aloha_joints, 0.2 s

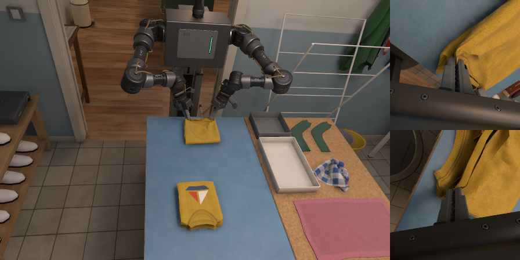R joints 79 16 -108 133 -64 -41 63, 348 -43 864, 20 36 -91, 67 63 39, 3. L joints 77 28 -106 137 -62 -40 52, 348 100 863, 19 -36 -91, 66 -64 39, 3. Torso joints 760. Base. Camera 1520 -261 1889, -71 17 -68, 12 99 11
[1.340, 0.497, -1.856, 2.396, -1.080, -0.704, 0.906, 0.03, 1.381, 0.282, -1.891, 2.327, -1.115, -0.722, 1.102, 0.03, 0.760, 0.000, 0.000, 0.000]

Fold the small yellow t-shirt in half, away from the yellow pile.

[1.334, 0.501, -1.855, 2.393, -1.077, -0.705, 0.896, 0.03, 1.375, 0.282, -1.894, 2.328, -1.115, -0.729, 1.098, 0.03, 0.760, 0.000, 0.000, 0.000]
